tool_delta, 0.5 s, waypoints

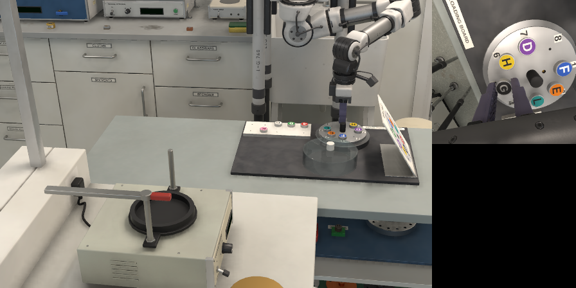R 366 845 1751, 1 100 0, -21 1 -98, 23. Camera 909, -2 47 88, 100 4 0

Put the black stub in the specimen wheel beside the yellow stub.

R499500513500500500477
